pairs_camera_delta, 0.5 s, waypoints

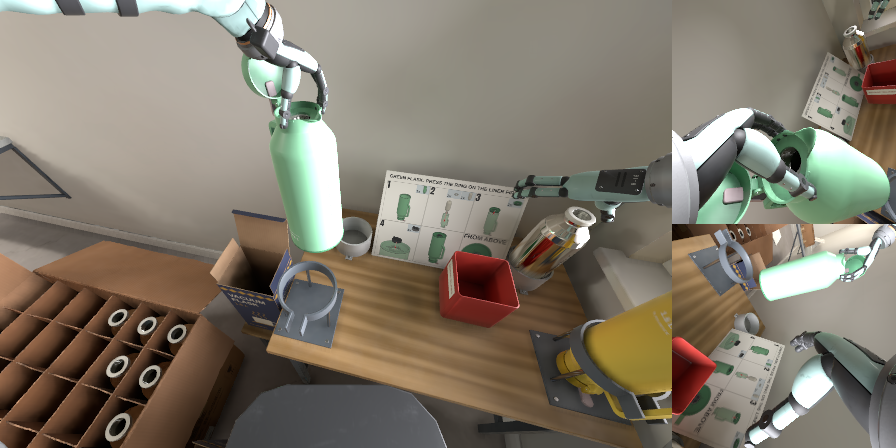R 374 -30 410, 24 24 94, -88 -36 31, 81, tips 13 -24 95, 18 103 95, 3 103 97. L -53 -193 424, 1 66 75, -70 54 -47, 70, tips 12 8 104, 18 -72 105, 3 -77 106. Base. Head 0 45. Camera 734, 0 -66 -75

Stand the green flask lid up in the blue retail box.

R: position x=-1 y=+0 z=-1 rotation rx=-0.1 ry=+0.1 rz=-0.1 thumb thumb_x=+0 thumb_y=+0 thumb_z=+1 index index_x=+0 index_y=-1 index_z=+1 middle middle_x=+0 middle_y=+1 middle_z=-1 | L: position x=-80 y=-49 z=+8 rotation rx=+0.1 ry=-11.1 rz=-12.4 grip=-15 thumb thumb_x=+1 thumb_y=-43 thumb_z=+1 index index_x=-1 index_y=+30 index_z=-6 middle middle_x=+0 middle_y=+20 middle_z=-4 | base forward=+0 left=+0 turn_left=+0.0
